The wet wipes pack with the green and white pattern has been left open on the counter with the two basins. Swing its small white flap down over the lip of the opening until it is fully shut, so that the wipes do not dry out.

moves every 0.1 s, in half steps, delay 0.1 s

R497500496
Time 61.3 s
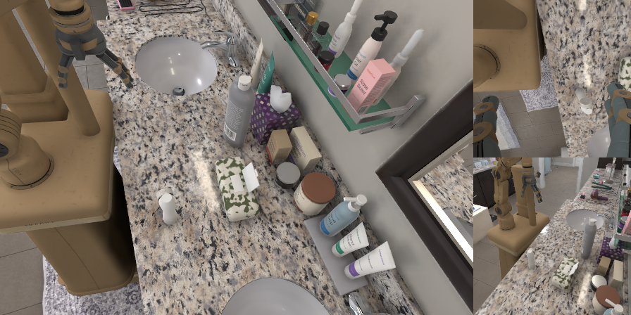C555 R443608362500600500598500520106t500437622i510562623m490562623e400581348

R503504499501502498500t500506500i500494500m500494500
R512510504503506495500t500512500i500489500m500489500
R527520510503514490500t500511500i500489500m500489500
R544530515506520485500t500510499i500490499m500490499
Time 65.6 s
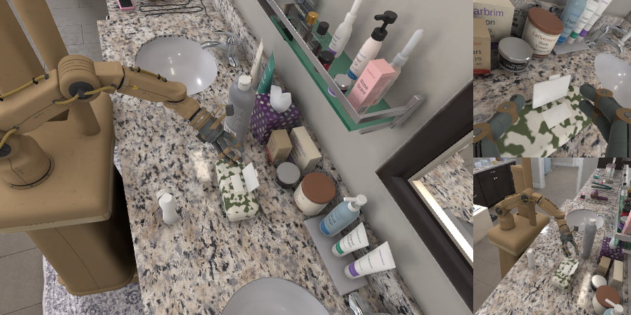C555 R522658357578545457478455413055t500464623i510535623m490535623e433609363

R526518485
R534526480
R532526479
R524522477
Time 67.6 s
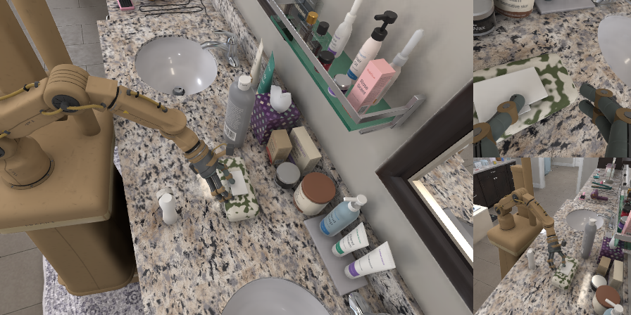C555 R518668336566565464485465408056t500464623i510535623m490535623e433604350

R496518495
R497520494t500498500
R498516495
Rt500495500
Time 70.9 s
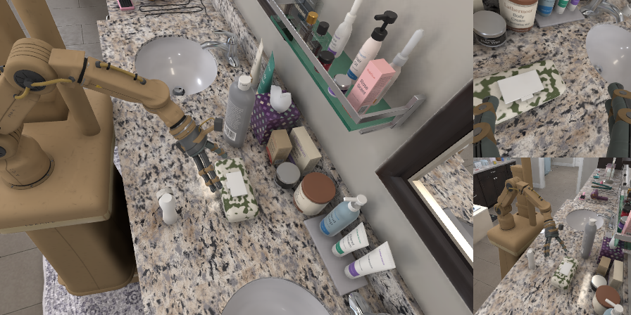C555 R510651341567565465484466407106t500437622i510563623m490563623e423593351

done
